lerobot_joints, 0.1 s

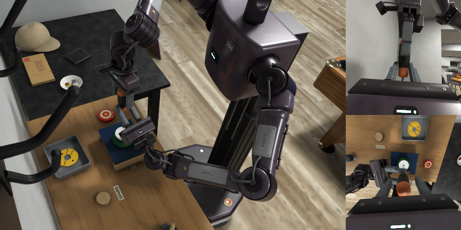R joints 130 -1 -118 78 -71 44 -31, 503 36 301, 1 0 -100, 31 -95 0, 64. L joints 44 50 -84 98 41 43 -108, 503 39 265, 27 -84 48, -95 -30 0, 29. Torso joints 791. Base. Camera 681 708 1047, -32 -57 -76, -93 36 12
{"right_j1.pos": 129.6, "right_j2.pos": -1.5, "right_j3.pos": -117.6, "right_j4.pos": 77.6, "right_j5.pos": -71.2, "right_j6.pos": 44.0, "right_j7.pos": -31.2, "right_grip.pos": 58, "left_j1.pos": 44.0, "left_j2.pos": 50.5, "left_j3.pos": -84.2, "left_j4.pos": 97.5, "left_j5.pos": 40.9, "left_j6.pos": 42.9, "left_j7.pos": -107.6, "left_grip.pos": 27, "t1.pos": 791.1, "forward.pos": 0.0, "left.pos": 0.0, "turn_left.pos": 0.0}

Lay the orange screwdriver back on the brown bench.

{"right_j1.pos": 130.1, "right_j2.pos": -1.5, "right_j3.pos": -117.6, "right_j4.pos": 77.3, "right_j5.pos": -71.5, "right_j6.pos": 44.6, "right_j7.pos": -31.6, "right_grip.pos": 58, "left_j1.pos": 44.0, "left_j2.pos": 50.5, "left_j3.pos": -84.2, "left_j4.pos": 97.5, "left_j5.pos": 40.9, "left_j6.pos": 42.9, "left_j7.pos": -107.6, "left_grip.pos": 0, "t1.pos": 791.2, "forward.pos": 0.0, "left.pos": -0.1, "turn_left.pos": 0.0}
